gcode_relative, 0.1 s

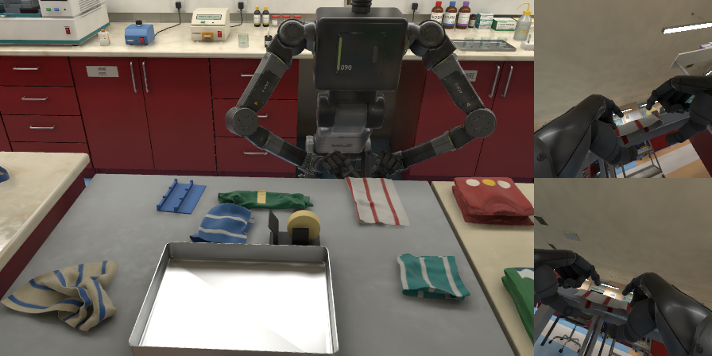R 308 -32 786, 80 54 -26, 31 0 95, 40, tips 15 9 125, 15 84 126, 6 44 75, -10 40 66, -22 39 59. L 306 46 789, 81 -53 -27, -31 0 -95, 40, tips 15 -9 124, 15 -85 125, 7 -44 75, -10 -40 66, -21 -39 59. Base. Camera 1577 -237 1520, -86 -4 -51, -4 100 0

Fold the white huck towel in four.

T1 G91 G1 X1.4 Y0.3 Z0.2 A0.0 B0.0 C0.0 S40.3
T2 G91 G1 X1.0 Y0.2 Z-0.3
